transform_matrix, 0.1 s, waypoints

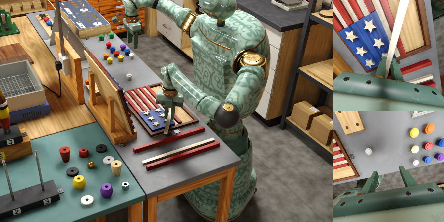R 366 -371 159, 0 0 -100, 0 -100 0, 60. L 426 146 61, -2 -2 -100, -80 60 0, 15. Base. Camera 1143 1408 1101, -40 -72 -57, -88 47 3
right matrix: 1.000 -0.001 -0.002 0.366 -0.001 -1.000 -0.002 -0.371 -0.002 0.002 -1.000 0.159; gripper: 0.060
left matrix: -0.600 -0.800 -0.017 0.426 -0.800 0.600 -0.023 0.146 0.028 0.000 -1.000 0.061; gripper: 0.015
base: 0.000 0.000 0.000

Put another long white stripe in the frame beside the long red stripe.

right matrix: 1.000 0.008 -0.002 0.366 0.008 -1.000 -0.002 -0.371 -0.002 0.002 -1.000 0.159
left matrix: -0.406 -0.914 -0.012 0.400 -0.913 0.406 -0.039 0.116 0.041 -0.004 -0.999 0.062; gripper: 0.000
